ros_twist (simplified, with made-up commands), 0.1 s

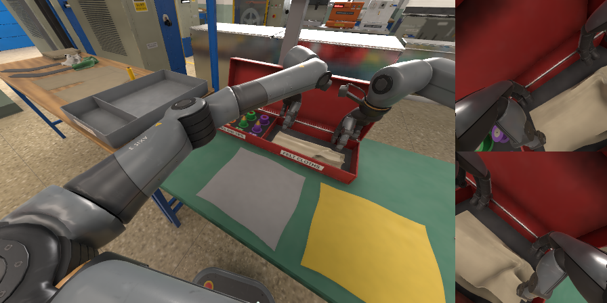R 596 -255 62, -37 12 -92, 88 -27 -39, 64, tips 17 7 124, 27 86 124, 6 89 124, -13 40 67. L 658 -83 64, -38 10 -92, -88 27 39, 64, tips 17 -7 124, 27 -86 124, 6 -89 125, -13 -40 67. Base. Head 14 46. Camera 129 20 417, 68 17 -72, 25 -97 0

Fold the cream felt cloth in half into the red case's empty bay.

right_twist: {linear: {x: -0.009, y: 0.000, z: 0.039}, angular: {x: 0.01, y: -0.17, z: 0.00}}
right_gripper: {position: 0.063}
right_thumb: {thumb_x: 0.000, thumb_y: 0.000, thumb_z: 0.000}
right_index: {index_x: 0.000, index_y: 0.000, index_z: 0.000}
right_middle: {middle_x: 0.000, middle_y: 0.000, middle_z: 0.000}
right_ring: {ring_x: 0.000, ring_y: 0.000, ring_z: 0.000}
left_twist: {linear: {x: -0.016, y: 0.010, z: 0.047}, angular: {x: -0.01, y: -0.09, z: -0.01}}
left_gripper: {position: 0.063}
left_thumb: {thumb_x: 0.000, thumb_y: 0.000, thumb_z: 0.000}
left_index: {index_x: 0.000, index_y: 0.000, index_z: 0.000}
left_middle: {middle_x: 0.000, middle_y: 0.012, middle_z: 0.010}
left_ring: {ring_x: 0.000, ring_y: 0.000, ring_z: 0.000}
cmd_vel: {linear: {x: 0.000, y: 0.000}, angular: {z: 0.00}}
head: {pan: 0.00, tilt: 0.00}
